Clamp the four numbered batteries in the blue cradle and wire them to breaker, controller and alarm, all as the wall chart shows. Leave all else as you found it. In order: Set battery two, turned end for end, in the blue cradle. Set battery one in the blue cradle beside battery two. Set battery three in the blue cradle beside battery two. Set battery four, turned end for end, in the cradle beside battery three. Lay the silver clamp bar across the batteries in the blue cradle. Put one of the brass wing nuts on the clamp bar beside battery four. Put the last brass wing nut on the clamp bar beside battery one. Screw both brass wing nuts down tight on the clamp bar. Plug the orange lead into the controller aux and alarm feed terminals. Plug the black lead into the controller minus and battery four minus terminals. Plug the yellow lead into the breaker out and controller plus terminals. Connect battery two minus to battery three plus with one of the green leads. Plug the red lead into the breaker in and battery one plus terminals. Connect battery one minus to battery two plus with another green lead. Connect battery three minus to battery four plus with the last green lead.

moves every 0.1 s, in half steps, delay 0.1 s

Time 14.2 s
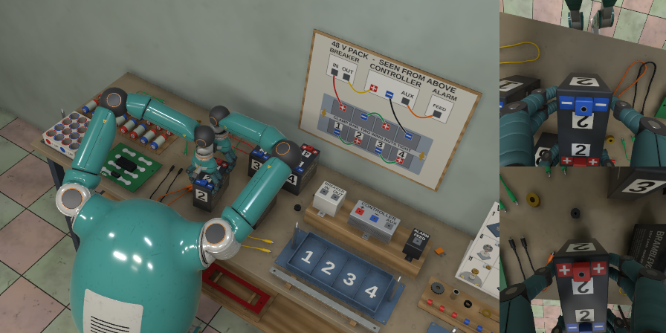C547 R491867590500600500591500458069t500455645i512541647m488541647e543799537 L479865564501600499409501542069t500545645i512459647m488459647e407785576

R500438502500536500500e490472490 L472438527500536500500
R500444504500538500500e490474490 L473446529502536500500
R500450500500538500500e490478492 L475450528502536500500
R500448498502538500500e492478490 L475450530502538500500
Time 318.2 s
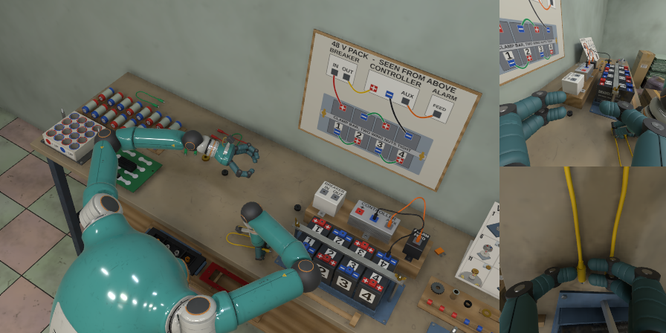C547 R534905521525597506525488596012t500485629i512514631m488514631e556836454 L523842567594524477476500403042t500530629i512471631m488471630e394840586

Rt500503500i500495500m500495500
Rt500501500i500495500m500495500
Rt500500499i500499499m500499499
Rt500509494i500493495m500492495
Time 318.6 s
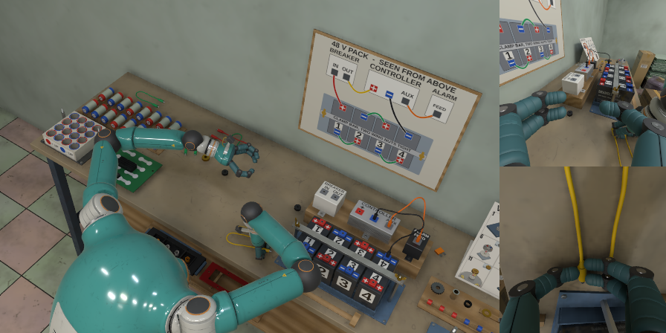C547 R534904521525597506525488596006t500487630i512509631m488510632e556836454 L523842567594524477476500403042t500530629i512471631m488471630e394839586

Rt500518487i500486490m500486490
Rt500522482i500482487m500481486
Rt500523482i500481487m500480486
Rm500479486
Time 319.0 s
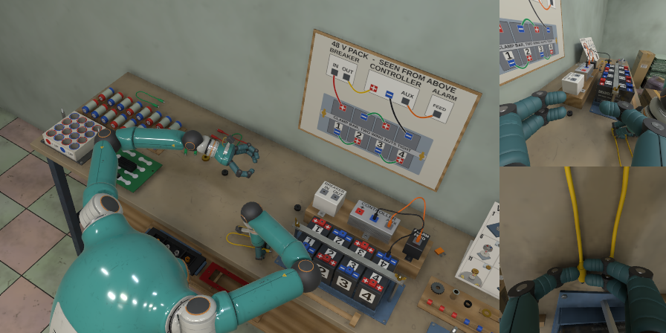C547 R534905521525597506525488596005t500487629i512509630m488510631e556836454 L523842567594524477476500403042t500530629i512471631m488471630e394840586

Rt500523482i500480487
Rt500523481
hold
R500502500t500521484i500483488m500481488
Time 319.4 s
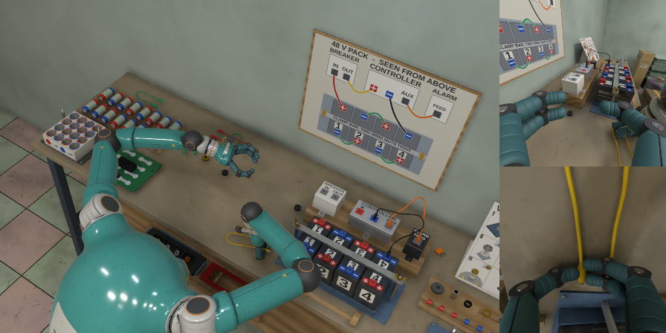C547 R534905521525597506525488596004t500488630i512508631m488510631e556836454 L523842567594524477476500403042t500530629i512471631m488471630e394839586

Rt500518487i500485490m500483490
hold
Rt500520485i500484489m500482489
Rt500522483i500482488m500480487
Rt500524481i500480486m500478486
R500494500
R500484500 L504500498
R500474500t500523482i500481487m500479487 L504500496
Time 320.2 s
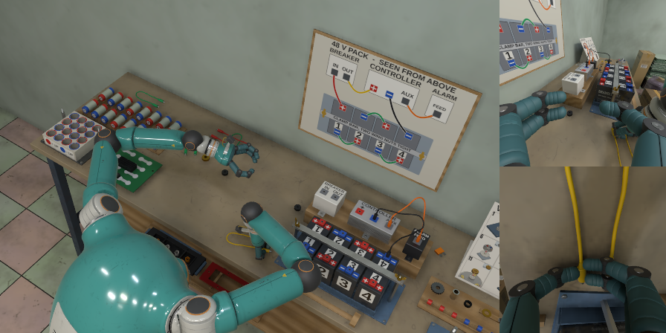C547 R534904521525597506525488596004t500488630i512508631m488510631e556836454 L523842567594524477476500403042t500530629i512471631m488471630e394840586

R500468500t500520485i500484489m500481489 L504500496
R500456500t500519487i500485490m500483490 L504500496
R500442502 L504500496
R502428502508508510500t500519486 L504500498
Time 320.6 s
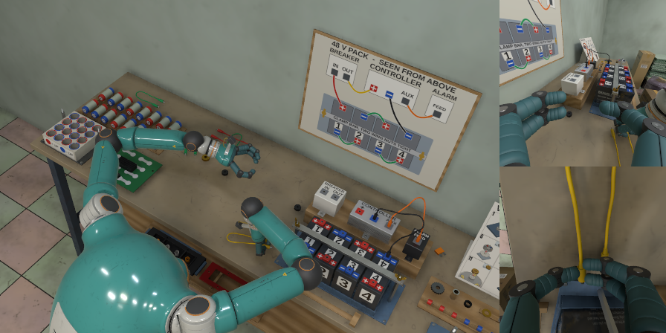C547 R534897521525597506525488596004t500488630i512507631m488510632e556832454 L524842566594524477476500403042t500530629i512471631m488471630e395839586

R504420502522518524500 L504500498
R508408500535524535500 L504500496
R510392502541528541500 L506500494
R508382504543530541500t500521483i500483488m500480487 L506500494
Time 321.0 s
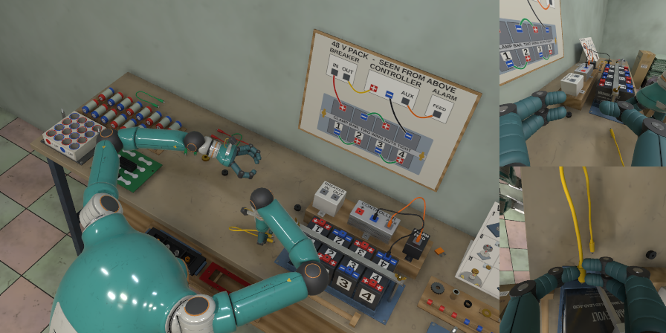C547 R534879522511598518538479590004t500488631i512507631m488510632e560826444 L525842566594524477476500403042t500530629i512471631m488471630e396839586

R506380504543530541500t500523481i500481487m500479486 L504500496
R506384504543530541500t500525479i500480485m500477484 L504500498
R508386504543530543500e505488432 L504500496
R508392504543528543500 L504502496
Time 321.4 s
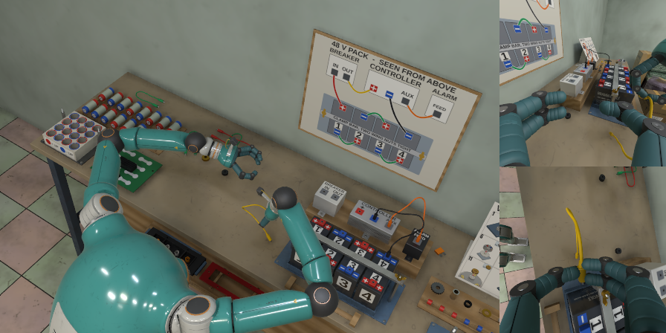C547 R536853524490587549566469569003t500488631i512507631m488510632e563824427 L526842565594524477476500403042t500530629i512471631m488471630e397839586

R508400506543528541500 L506500496
R508412508541530541500 L506500496
R508420510543530541500 L506500496
R510422514539526537500 L506500494
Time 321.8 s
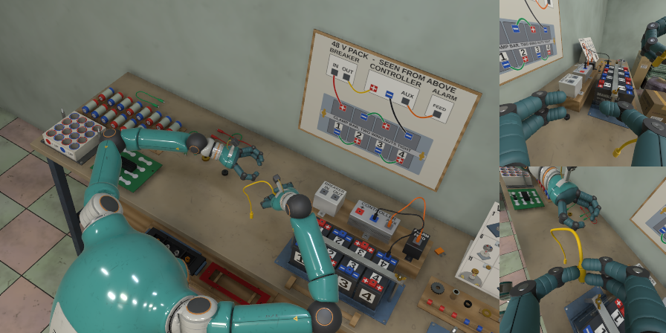C547 R537830526480561576587476542003t500488631i512507631m488510632e564823414 L527842564594524477476500403042t500530629i512471631m488471630e399839586

R512418520529520529500 L508500494
R517428530522516522500 L508500494
R519450538520514520500 L508500494
R523470540518514518500 L508502494
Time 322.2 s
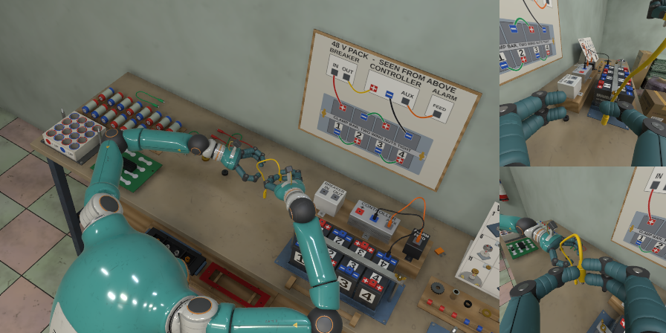C547 R540812530482537591597490523003t500488631i512507631m488510632e564824412 L529842562594524477476500403042t500530629i512471631m488471630e401840586

R525482540518512518500e502508516 L508500494
R517490530514508512500 L506500496
R506496514506504506500
hold
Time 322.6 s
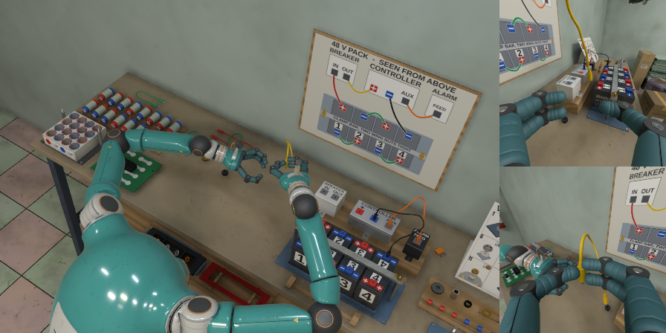C547 R545807538486523596599500514003t500488631i512507631m488510632e564825416 L531843561594524477476500403042t500530629i512471631m488471630e402840586

L500500498
hold
hold
hold
